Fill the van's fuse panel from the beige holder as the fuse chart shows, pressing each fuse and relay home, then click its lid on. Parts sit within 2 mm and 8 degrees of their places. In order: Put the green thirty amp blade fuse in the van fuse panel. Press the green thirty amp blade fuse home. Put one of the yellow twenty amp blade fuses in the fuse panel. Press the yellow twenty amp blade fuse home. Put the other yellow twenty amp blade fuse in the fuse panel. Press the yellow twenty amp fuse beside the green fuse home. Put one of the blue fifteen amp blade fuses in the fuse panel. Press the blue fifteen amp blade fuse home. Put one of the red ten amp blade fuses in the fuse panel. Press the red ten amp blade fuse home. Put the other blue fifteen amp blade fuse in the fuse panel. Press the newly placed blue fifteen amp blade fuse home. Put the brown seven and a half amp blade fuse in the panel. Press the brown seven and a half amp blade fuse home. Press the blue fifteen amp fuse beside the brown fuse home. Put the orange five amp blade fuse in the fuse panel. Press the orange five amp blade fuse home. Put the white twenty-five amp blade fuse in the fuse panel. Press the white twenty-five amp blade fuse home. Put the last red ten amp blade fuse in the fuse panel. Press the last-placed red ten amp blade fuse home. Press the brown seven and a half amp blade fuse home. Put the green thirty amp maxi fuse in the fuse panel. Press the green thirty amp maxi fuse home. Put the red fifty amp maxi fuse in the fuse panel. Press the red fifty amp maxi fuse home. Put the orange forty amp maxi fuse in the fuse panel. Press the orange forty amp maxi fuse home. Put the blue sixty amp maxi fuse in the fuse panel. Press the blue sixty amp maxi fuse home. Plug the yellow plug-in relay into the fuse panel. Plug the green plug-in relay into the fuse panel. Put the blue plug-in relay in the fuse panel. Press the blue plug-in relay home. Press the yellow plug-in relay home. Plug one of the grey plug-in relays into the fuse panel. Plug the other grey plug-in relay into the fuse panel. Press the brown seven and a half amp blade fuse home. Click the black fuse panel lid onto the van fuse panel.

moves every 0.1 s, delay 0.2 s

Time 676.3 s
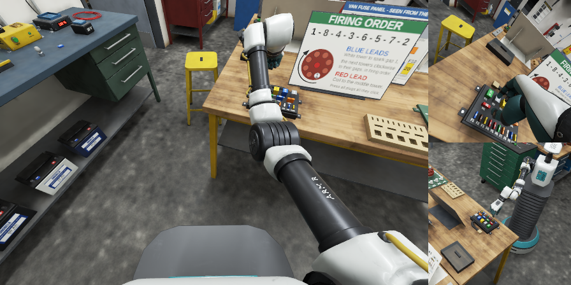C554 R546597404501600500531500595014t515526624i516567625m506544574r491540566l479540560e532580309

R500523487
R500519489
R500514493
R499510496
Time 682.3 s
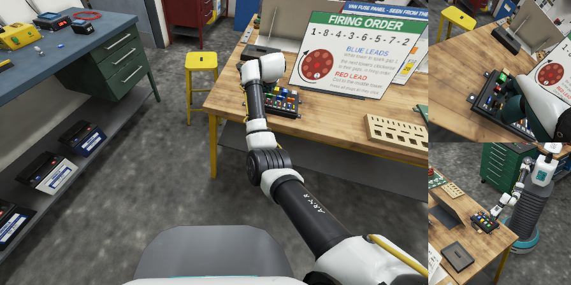C554 R546616399500600500533500594012t515527624i515567626m507543572r490540563l478540557e531596301

R499474499m500500501
R499477499l501500501
R498482499
R498489499l501499501
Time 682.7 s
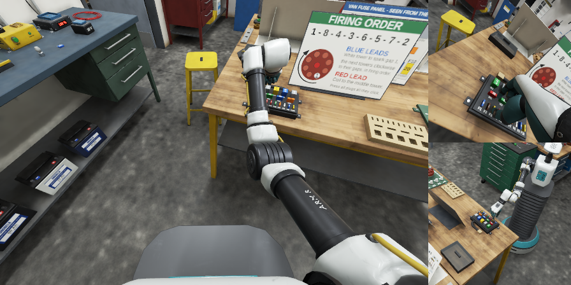C554 R546605399499600501533500594013t515527624i515567626m506544574r490540566l478540559e531591304

R499495499
hold
hold
hold
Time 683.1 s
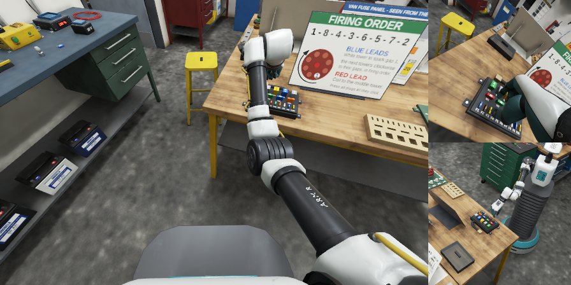C554 R546602399500600500533500595013t515527624i515567626m506543574r490540566l479539560e531589305

Rt500498500i500502500m500500501
Rt500490502i500512502m499501512
Rt500477502i503525502m499512533
Rt500468499i506532499m498541546
Rt500471497i506526497m500554538
Ri505515497m501549517
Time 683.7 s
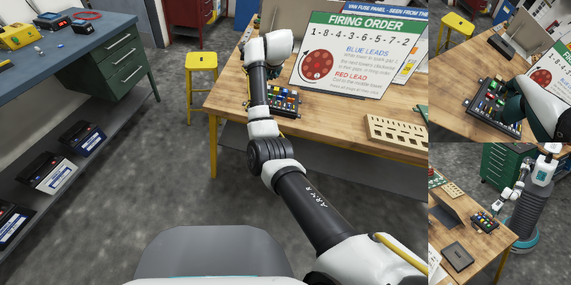C554 R546602399499600500533500595040t515511627i517586628m505548598r490540566l479539560e531589304

Rm502528502
hold
hold
hold
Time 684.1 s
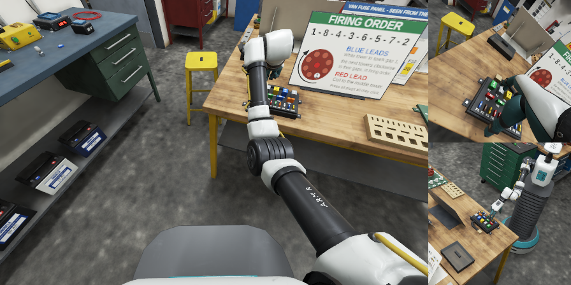C554 R546602399499600500533500595096t515488623i523605624m506604626r490540566l479539560e531589304

hold
R496493499500497500500t500512501i500488501m500491500
R493489499500493500500t500516501i500484501m500487500
R491487500500489500500t500514500i501486500m500488500
R490489500500486500500t500512500i501488500m500488500
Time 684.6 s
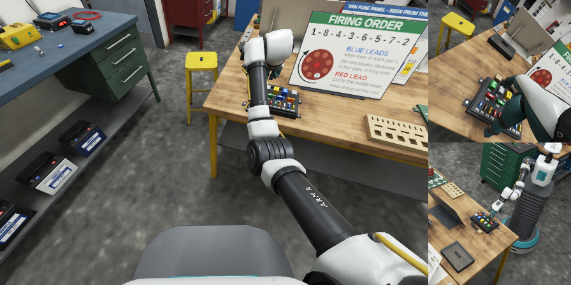C554 R546602398499600500531500595096t515491624i523603625m506604625r490540566l479539560e531589305

R490490500500485500500t500514500i500487500m500488500
R490492500500486500500t500514500i500487500m500488500
R491492500500488500500t500512500i500488500m500488500
R492493500501490500500t500509500i500493500m500488500
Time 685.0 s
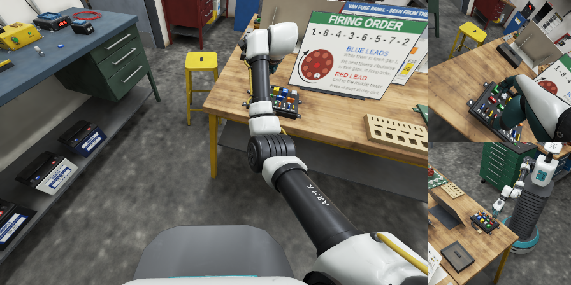C554 R542597399499600500512500599056t515512624i524581625m506585625r490540566l479539560e532587306

R492492500501493500500t500507500i500495500m500489500
R492493500500496500500t500502500i500496500m500495500
R494494499500498500500t500499500i500500501m500499500
Rt501504499i500497499m500498499r500500499l500500499
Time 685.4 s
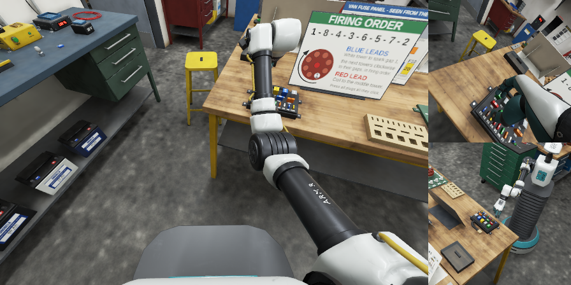C554 R539595399499600501499499600032t515523624i524571625m506571625r490540566l479539560e532585307

Rt500502500i500499500m500498500r501500500l500501500
Rt501506499i499496499m500497499r500500499l500500499
Rt501512498i499493499m500494499r500500497l500500498
Rt500499500i500501500m500500501r499500500l500500501 B501501499
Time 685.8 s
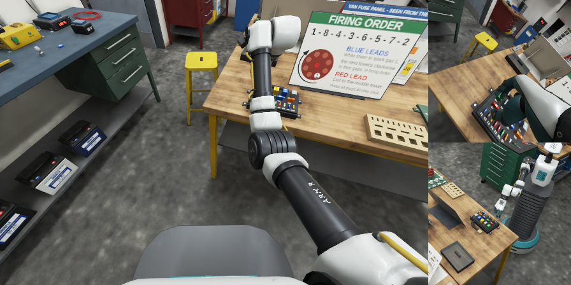C554 R538594399499600500498500600028t515525624i524568625m506569625r490540566l479539559e532585307

Rt499495501m500502501r500500501l500500501 B502503498
B505507495
Rr500500501 B508511492
B512515489
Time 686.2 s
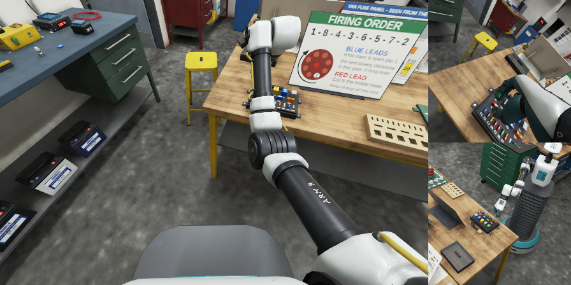C554 R538595400499600500498500600024t515528624i523567625m506567625r490540565l479539559e531585307

B514519487
B517522485
B520525482
B523529479
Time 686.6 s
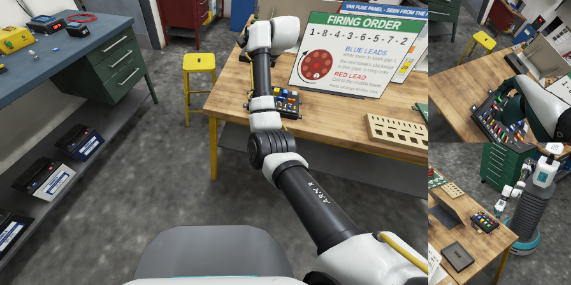C554 R537595400499600500498500600029t515525624i524569625m506569625r490540566l479539559e530585308

B525532477
B527535475
B530538473
B533542470
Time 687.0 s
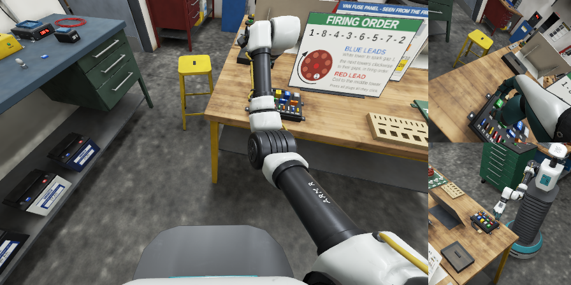C554 R538595400499600500498500600029t515525624i524569625m506569625r490540566l479539559e531585307

B535544468
B537546466
B540549464
B541551463
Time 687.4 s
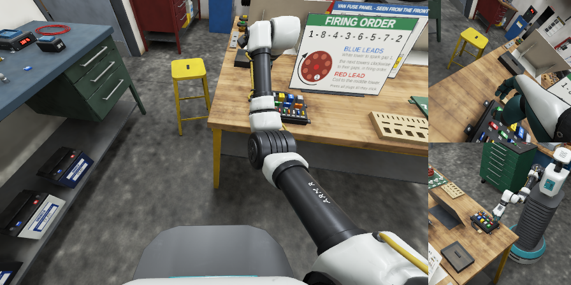C554 R538595400499600500498500600029t515525624i524569625m506569625r490540566l479539559e531585307

B542553462
B544555460
B546557458
B548558457
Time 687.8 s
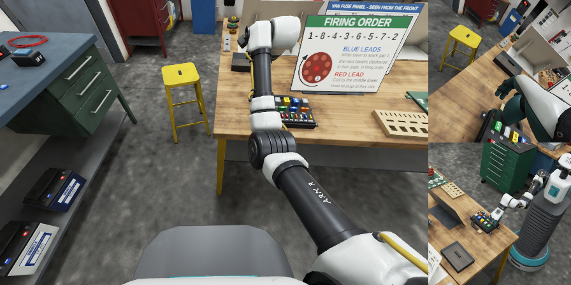C554 R538595400499600500498500600029t515525624i524569625m506569625r490540566l479539559e531585307

B549560456
B549561456
B549561456
B550561456
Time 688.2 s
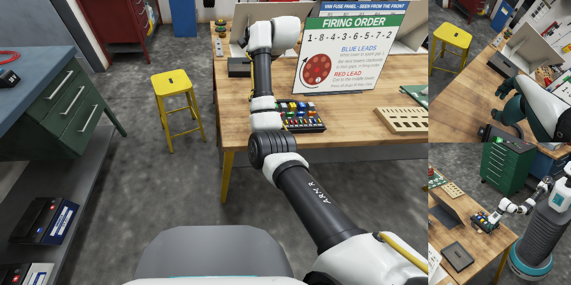C554 R538595400499600500498499600029t515525624i524569625m506569625r490540566l479539559e532585307

B551562454
B551561454
B551562454
B550562455
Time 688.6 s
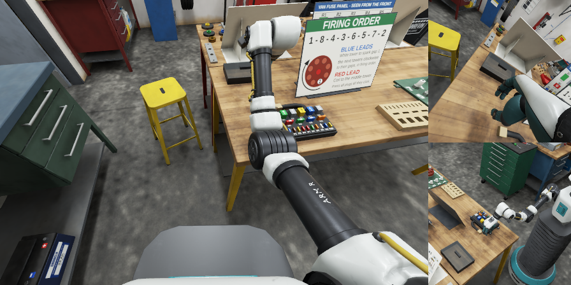C554 R538595400499600500498500600029t515525624i524569625m506569625r490540566l479539559e530585309

B550562455
B550561456
B548559457
B547558458
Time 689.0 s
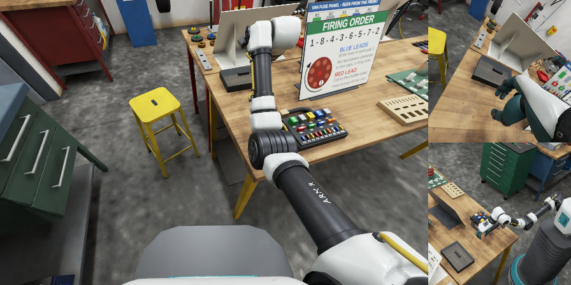C554 R538594400499600501498499600029t515525624i524569625m506569625r490540566l479539559e530585309

B546556458
B545555460
B543553461
B541551463
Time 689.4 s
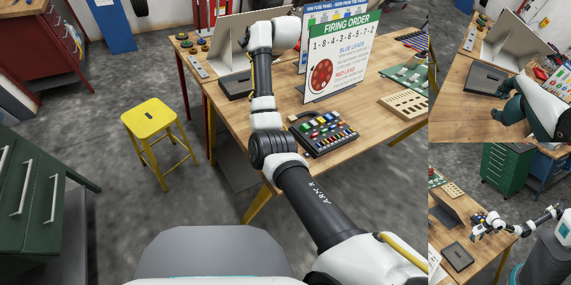C554 R538594400499600501498499600029t515525624i524569625m506569625r490540566l479539559e530585309

B540550464
B537547466
B536545467
B533542469
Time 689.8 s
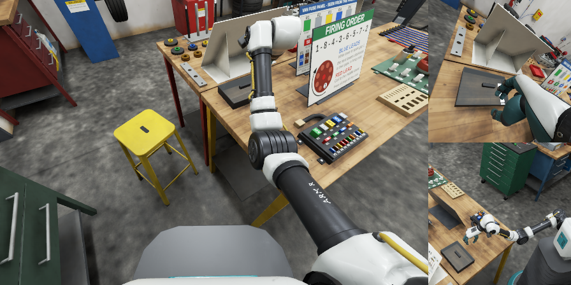C554 R538595399499600500498500600029t515525624i524569625m506569625r490540566l479539559e531585308

B531539472
B529536474
B526533476
B523530478
